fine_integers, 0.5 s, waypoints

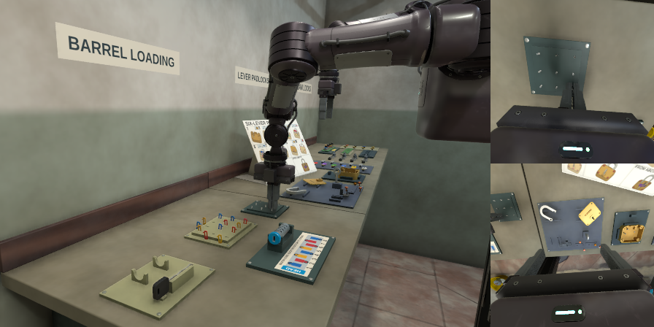R 417 -317 286, 0 0 -100, 0 -100 0, 110. L 489 9 31, 0 0 -100, -100 2 0, 2. Base. Camera 185 856 325, 42 -89 -19, -90 -43 3
41711,-31693,28600,-31395,-2,34,11000,48903,874,3083,-22010,22361,18,201,0,0,0

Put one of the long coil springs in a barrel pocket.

41692,-31663,28615,-31405,-1,17,11000,46454,7067,6812,-22013,22361,3,0,-1,-4,0
